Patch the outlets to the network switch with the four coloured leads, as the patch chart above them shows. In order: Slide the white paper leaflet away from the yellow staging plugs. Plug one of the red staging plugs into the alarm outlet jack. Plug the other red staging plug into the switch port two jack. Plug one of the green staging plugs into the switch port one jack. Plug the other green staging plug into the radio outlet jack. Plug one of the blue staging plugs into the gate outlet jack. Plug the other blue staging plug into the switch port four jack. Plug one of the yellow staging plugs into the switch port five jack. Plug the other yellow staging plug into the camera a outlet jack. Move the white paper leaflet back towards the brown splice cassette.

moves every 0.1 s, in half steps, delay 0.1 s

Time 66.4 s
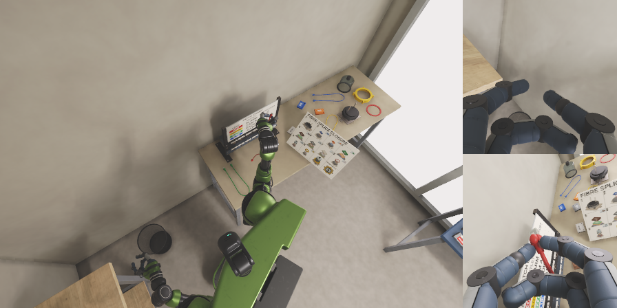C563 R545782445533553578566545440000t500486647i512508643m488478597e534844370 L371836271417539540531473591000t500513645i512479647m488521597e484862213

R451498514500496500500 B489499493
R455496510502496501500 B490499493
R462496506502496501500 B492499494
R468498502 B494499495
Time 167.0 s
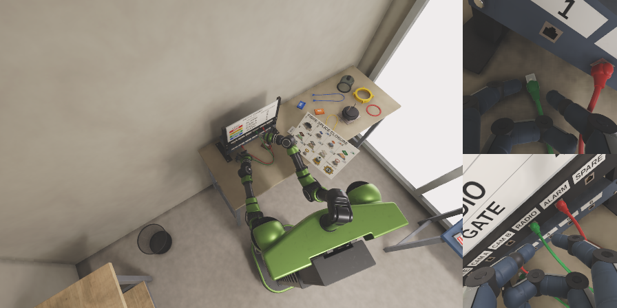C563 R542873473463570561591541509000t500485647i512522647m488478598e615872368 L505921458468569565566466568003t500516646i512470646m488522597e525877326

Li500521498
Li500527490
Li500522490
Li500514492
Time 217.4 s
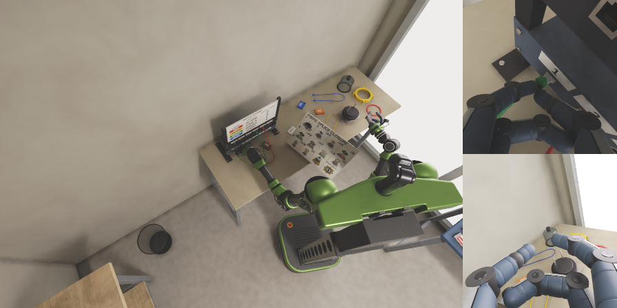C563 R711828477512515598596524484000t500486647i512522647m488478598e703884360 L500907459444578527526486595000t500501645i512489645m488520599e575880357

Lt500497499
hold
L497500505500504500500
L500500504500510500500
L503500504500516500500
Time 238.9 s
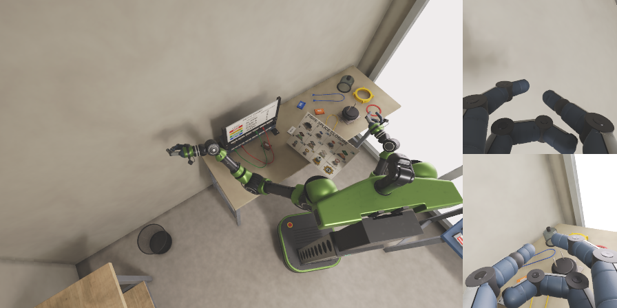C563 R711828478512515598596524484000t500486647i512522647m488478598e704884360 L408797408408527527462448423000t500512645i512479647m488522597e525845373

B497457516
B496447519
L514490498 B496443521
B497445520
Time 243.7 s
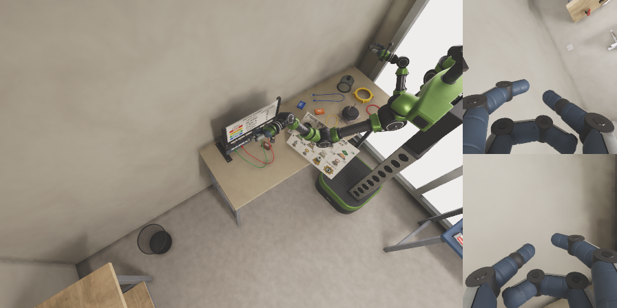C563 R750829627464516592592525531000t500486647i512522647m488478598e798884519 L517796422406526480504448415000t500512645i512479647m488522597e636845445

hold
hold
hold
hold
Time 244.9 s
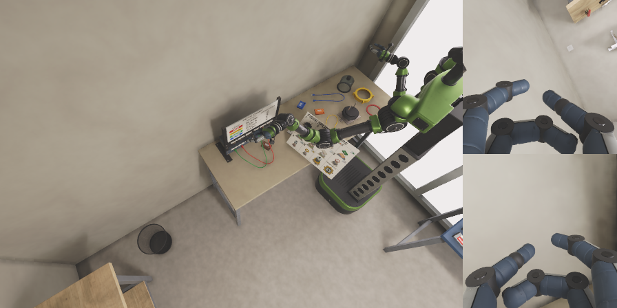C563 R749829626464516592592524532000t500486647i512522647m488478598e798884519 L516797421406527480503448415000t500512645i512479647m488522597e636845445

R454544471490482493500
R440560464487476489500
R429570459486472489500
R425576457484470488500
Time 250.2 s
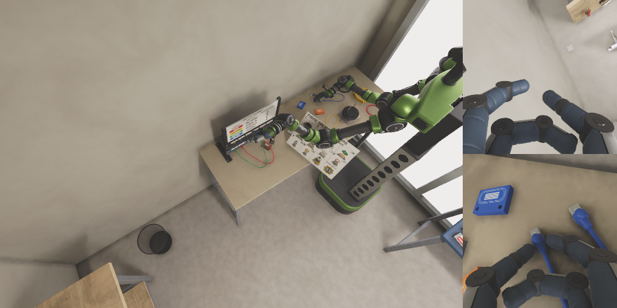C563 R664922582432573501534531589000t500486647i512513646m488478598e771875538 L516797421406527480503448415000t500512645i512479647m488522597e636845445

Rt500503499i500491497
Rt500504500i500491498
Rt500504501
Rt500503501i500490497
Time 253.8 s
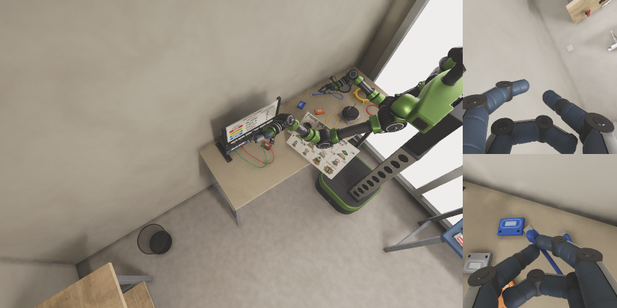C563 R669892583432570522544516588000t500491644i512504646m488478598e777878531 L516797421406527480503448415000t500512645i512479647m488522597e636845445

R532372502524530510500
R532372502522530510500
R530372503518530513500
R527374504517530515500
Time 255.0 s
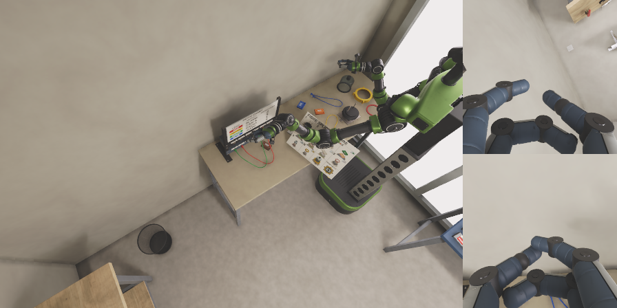C563 R682823586442537572581518556000t500494643i512499644m488478598e771877529 L516797421406527480503448415000t500512645i512479647m488522597e636845445

R517372502500524536500
R513370500498522537500
R508372497495520538500
R503370495494518539500
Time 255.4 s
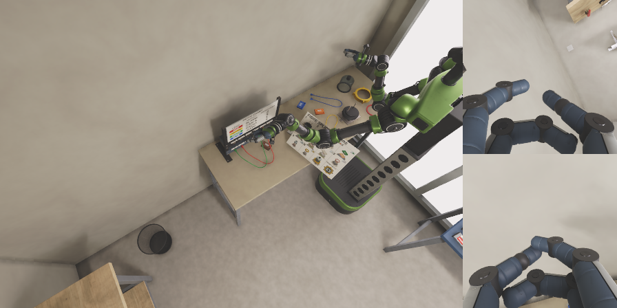C563 R684800587446526580582537543000t500494643i512499644m488478598e760872532 L516797421406527480503448415000t500512645i512479647m488522597e636845445

R494372490492516539500
R484372488491514538500
R475374483489512537500
R467376482487510536500
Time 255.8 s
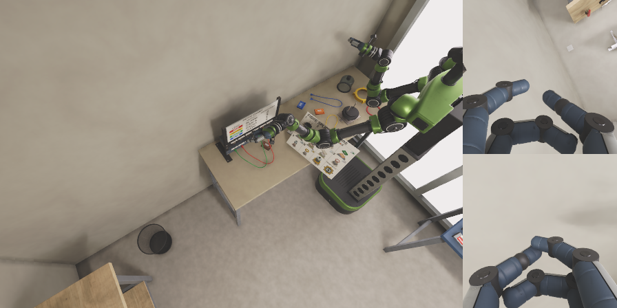C563 R681777585449518584575557533000t500494643i512499644m488478598e745862535 L516797421406527480503448415000t500512645i512479647m488522597e636845445

R460380476486508533500
R455382474485506531500
R451382472484506528500
R450382474484506528500
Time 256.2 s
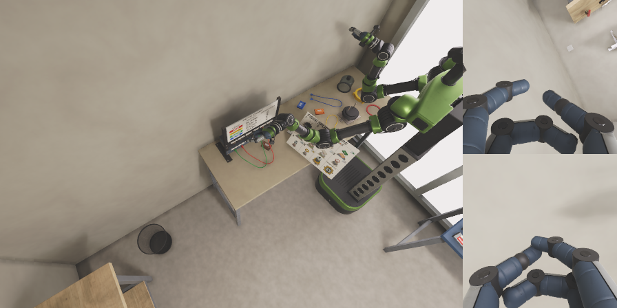C563 R673756581450516585563574523000t500494643i512499644m488478598e729847534 L516797421406527480503448415000t500512645i512479647m488522597e636845445

R450382474483506525500
R450384474484506523500
R449382473486506520500
R449384473487506518500
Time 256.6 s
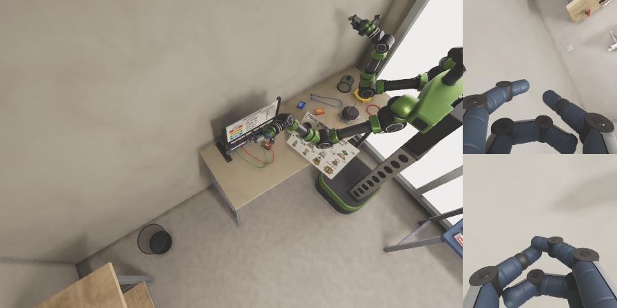C563 R664735577451518585552584512000t500494643i512499644m488478598e716827529 L516797421406527480503448415000t500512645i512479647m488522597e636845445

R455392474488504516500
R462406477489504513500
R473428482491504509500
R483450489
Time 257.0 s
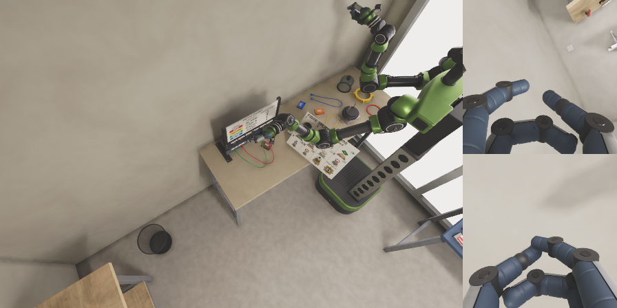C563 R656719573452520585545589505000t500494643i512499644m488478598e708807523 L516797421406527480503448415000t500512645i512479647m488522597e636845445

R492474494
R501488498499500502500
hold
hold
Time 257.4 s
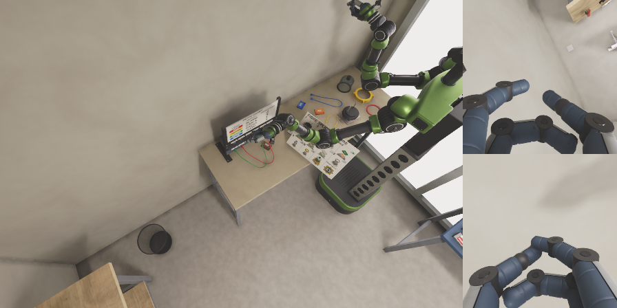C563 R653712572453521586543590502000t500494643i512499644m488478598e707800521 L516797421406527480503448415000t500512645i512479647m488522597e636845445

hold
hold
hold
R507500499
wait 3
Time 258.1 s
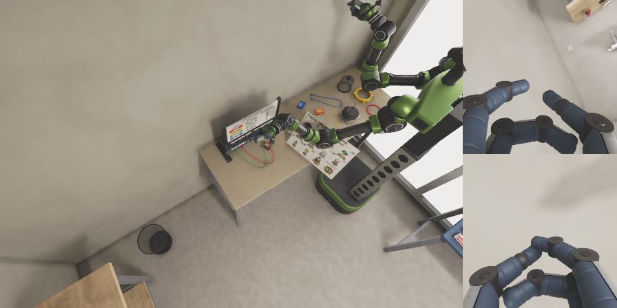C563 R653712572453521586543590502000t500494643i512499644m488478598e707800521 L516797421406527480503448415000t500512645i512479647m488522597e636845445

Rt500496503i500510503
Rt500494503i500517503
Rt500494502i500517502
Ri500516502
Ri500510501
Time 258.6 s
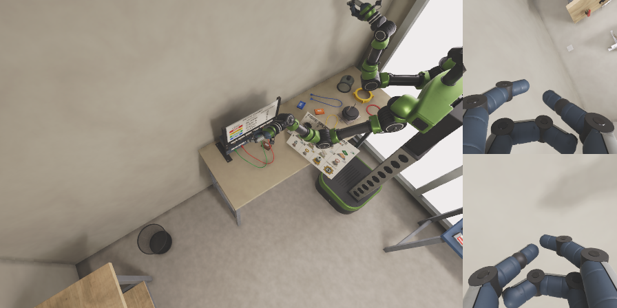C563 R653712572453521586543590502000t500489646i512511646m488478598e707800521 L516797421406527480503448415000t500512645i512479647m488522597e636845445

hold
hold
hold
hold
R506510501501498498500
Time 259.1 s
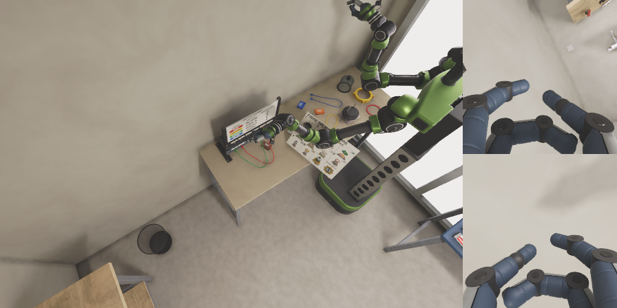C563 R653712572453521586543590502000t500487646i512521647m488478598e707800521 L516797421406527480503448415000t500512645i512479647m488522597e636845445

R507526503504498497500
R508554506506494492500
R509578509508492488500
R512602512511490483500
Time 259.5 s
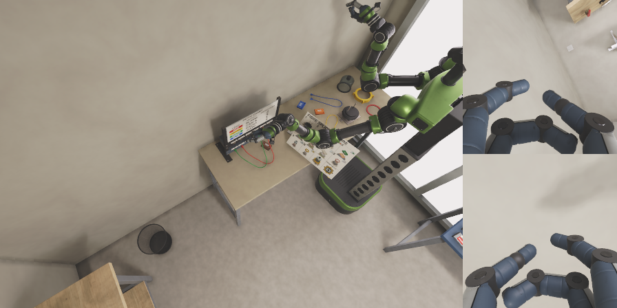C563 R653717572452521585545589504000t500487646i512521647m488478598e708805522 L516797421406527480503448415000t500512645i512479647m488522597e636845445

R513616515514490480500
R515624516515488478500
R515626514514488476500
R515626514513488473500
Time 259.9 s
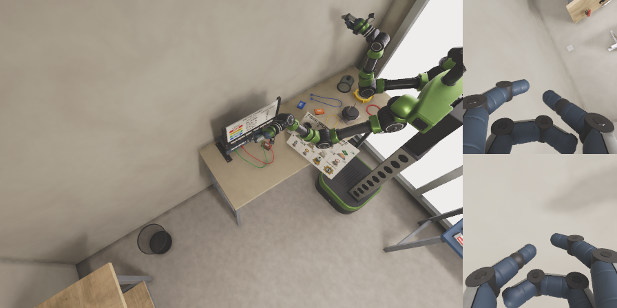C563 R654736574449520583554583514000t500487646i512521647m488478598e714824526 L516797421406527480503448415000t500512645i512479647m488522597e636845445

R514626513513488473500
R513626515511486472500
R513626515512486470500
R513624515512486470500
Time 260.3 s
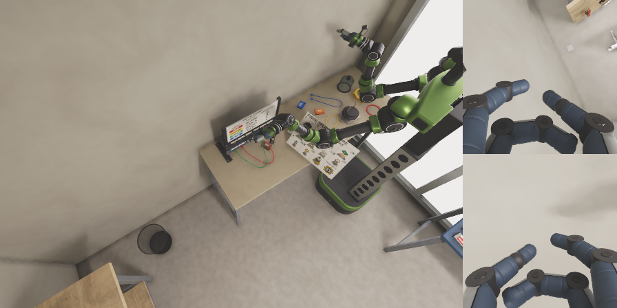C563 R656759577445521581565571525000t500487646i512521647m488478598e724842529 L516797421406527480503448415000t500512645i512479647m488522597e636845445

R513624515510486469500
R513624515509486471500
R513624515508484470500
R513626515507484472500
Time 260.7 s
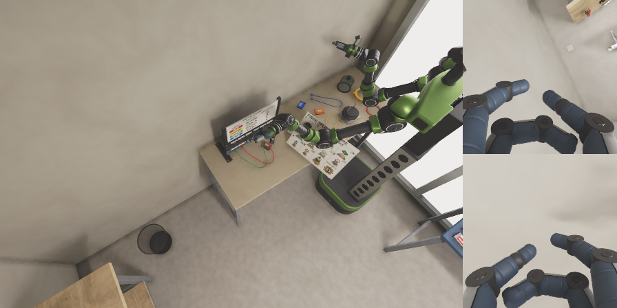C563 R658782580443526578575556536000t500487646i512521647m488478598e737856531 L516797421406527480503448415000t500512645i512479647m488522597e636845445

R515624516505482471500
R513624515503482470500
R513624515502482472500
R513626515501482474500
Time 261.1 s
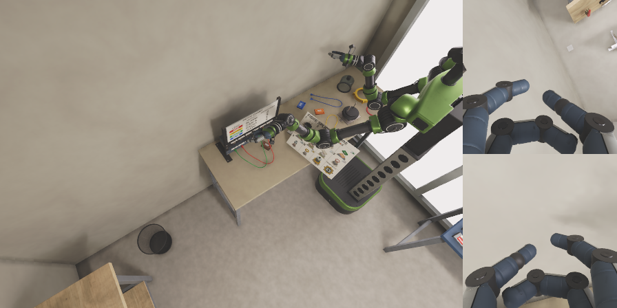C563 R659805582440533573579540546000t500487646i512521647m488478598e749866532 L516797421406527480503448415000t500512645i512479647m488522597e636845445

R512626517499482475500
R512624517496480476500
R512624517495480478500
R513624515494480480500
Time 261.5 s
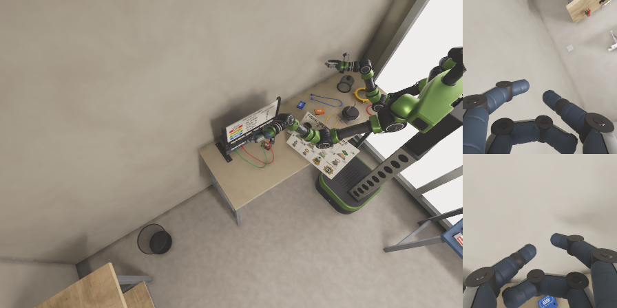C563 R661828585438543566579528555000t500487646i512521647m488478598e761873531 L516797421406527480503448415000t500512645i512479647m488522597e636845445

R513624515492480480500
R513624515491480482500
R512624517488482483500
R512626517487482485500
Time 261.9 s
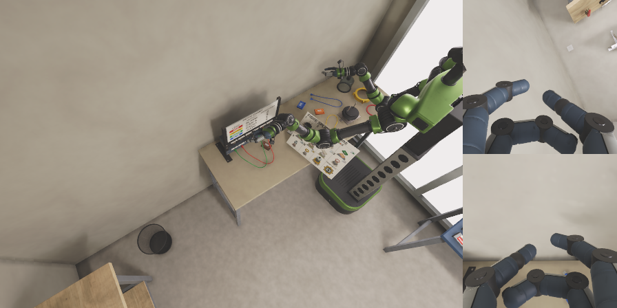C563 R662851588437553556574521564000t500487646i512521647m488478598e769876530 L516797421406527480503448415000t500512645i512479647m488522597e636845445

R512624517485482486500
R512624517481482489500
R512622517480484490500
R512624517478486494500
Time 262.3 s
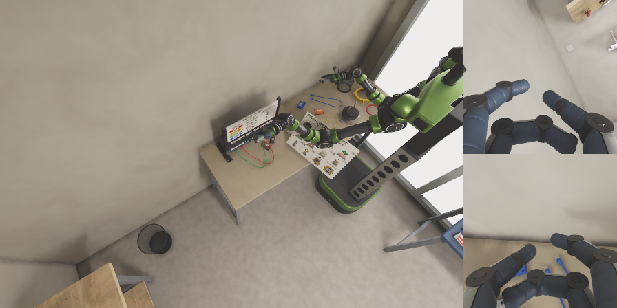C563 R664874591436563544568521570000t500487646i512521647m488478598e774878530 L516797421406527480503448415000t500512645i512479647m488522597e636845445

R512624517478488494500
R511620514478490496500
R510614511481492498500
R507600508487494498500
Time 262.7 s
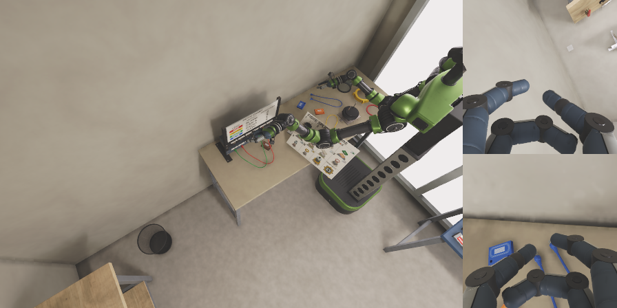C563 R665896593436571529563528572000t500487646i512521647m488478598e775878532 L516797421406527480503448415000t500512645i512479647m488522597e636845445

R506584505
R504558502496498498500
R503538499498500499500
R503518499
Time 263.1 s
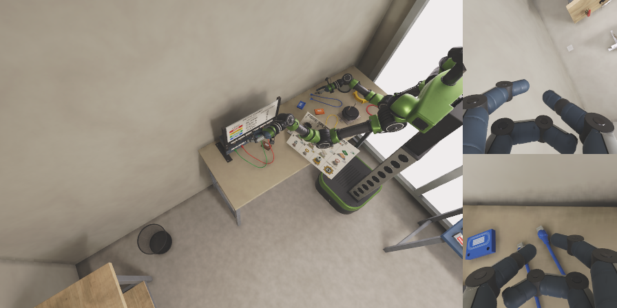C563 R666911594436573523562531572000t500487646i512521647m488478598e775877534 L516797421406527480503448415000t500512645i512479647m488522597e636845445

hold
hold
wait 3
R500498500
hold
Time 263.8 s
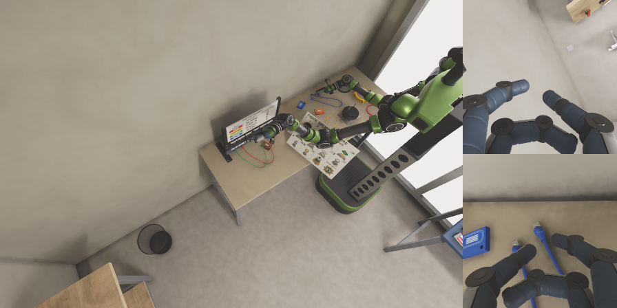C563 R666915594436573523562531572000t500487646i512521647m488478598e775877534 L516797421406527480503448415000t500512645i512479647m488522597e636845445

R500498500
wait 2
R499502502
R493506505
R485514508
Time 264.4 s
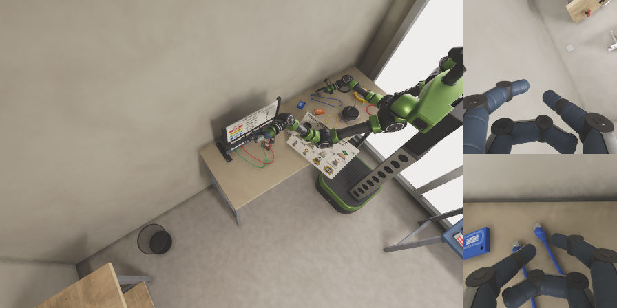C563 R665915594436573523562531572000t500487646i512521647m488478598e775877534 L516797421406527480503448415000t500512645i512479647m488522597e636845445

R480520510
R479524512
R484522510
R490520506
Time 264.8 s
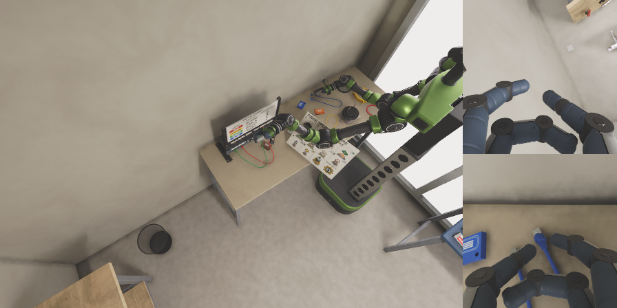C563 R662918596436573523562532572000t500487646i512521647m488478598e772875537 L516797421406527480503448415000t500512645i512479647m488522597e636845445

R494516504
R497514501t500501500
R500508500
Ri500502500
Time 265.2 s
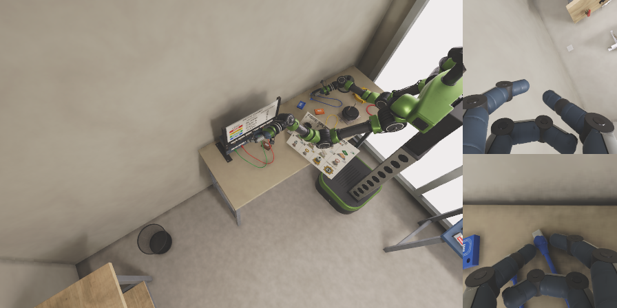C563 R660921597436573523562532572000t500487646i512520647m488478598e770874538 L516797421406527480503448415000t500512645i512479647m488522597e636845445

Ri500504501
Ri500506502
Ri500508503
Ri500510503
R503506499i500502504
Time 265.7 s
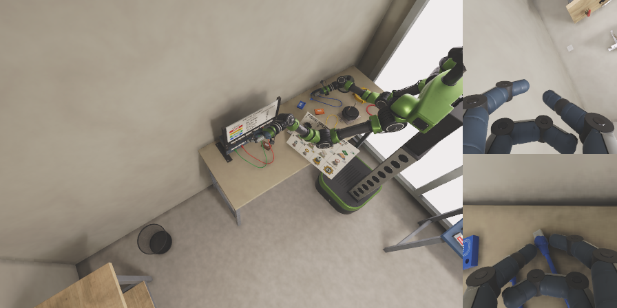C563 R660922597436573524562531572000t500488646i512520646m488478598e769874538 L516797421406527480503448415000t500512645i512479647m488522597e636845445

Ri500480495
hold
hold
Ri500487496
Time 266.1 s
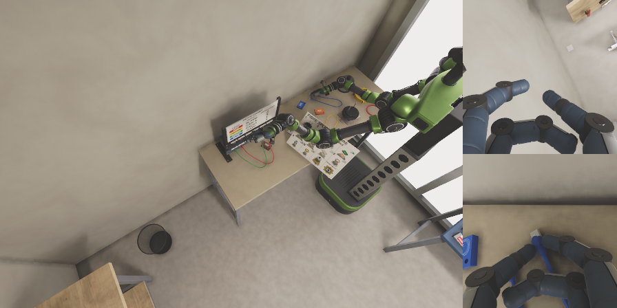C563 R660922597436573523562531572000t500486646i512510645m488478598e769874538 L516797421406527480503448415000t500512645i512479647m488522597e636845445

Rt500503499i500487496
Rt500506498i500486495
Rt500509497
Rt500512496
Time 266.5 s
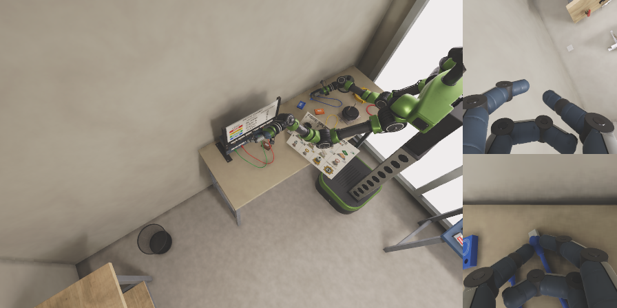C563 R660922597436573523562532572000t500484646i512508646m488478598e769874538 L516797421406527480503448415000t500512645i512479647m488522597e636845445

Rt500514495
Rt500516493
Rt500518492
hold
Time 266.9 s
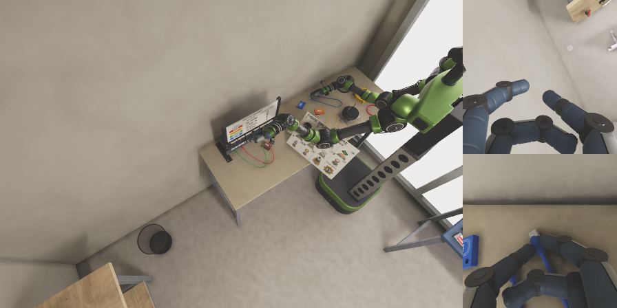C563 R660922597436573523562532572000t500486646i512509646m488478598e769874538 L516797421406527480503448415000t500512645i512479647m488522597e636845445

hold
Rt500509498
Rt500511497
hold
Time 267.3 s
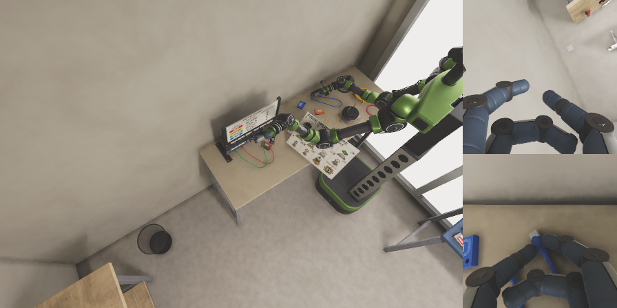C563 R660922597436573523562532572000t500488645i512511647m488478598e769874538 L516797421406527480503448415000t500512645i512479647m488522597e636845445

hold
Rt500512496
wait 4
R502498501
R502490501
R502470501
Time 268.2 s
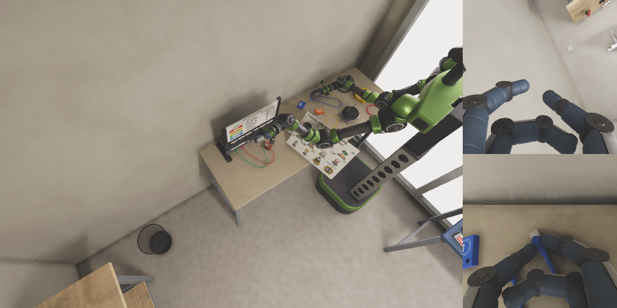C563 R660922597436573523562532572000t500488646i512511647m488478598e769874538 L516797421406527480503448415000t500512645i512479647m488522597e636845445

R503446499
R507420495504500502500
R512402493505500504500
R520390485510502507500
